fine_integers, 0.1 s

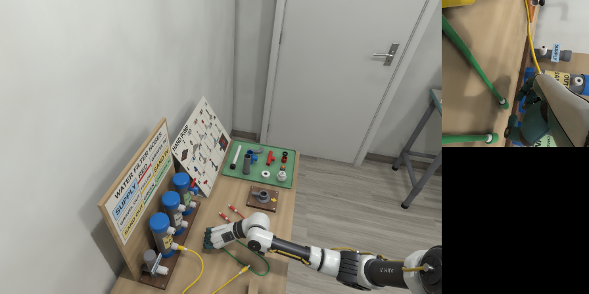R 584 -390 28, 62 -44 -64, 58 82 0, 15, tips 17 26 106, 18 68 108, 7 43 74, -10 40 66, -21 39 59. Base. Camera 391 144 1001, 20 -72 -67, -96 -27 -1
58444,-38958,2768,6955,21848,-3261,1472,1682,2587,10619,1764,6790,10755,664,4328,7401,-989,4002,6574,-2117,3909,5916,0,0,0

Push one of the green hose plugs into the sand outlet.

58664,-38787,255,7056,21813,-3360,1336,1735,2833,10620,1763,6537,10757,666,4334,7344,-1032,4026,6511,-2092,3908,5915,-6,4,-1
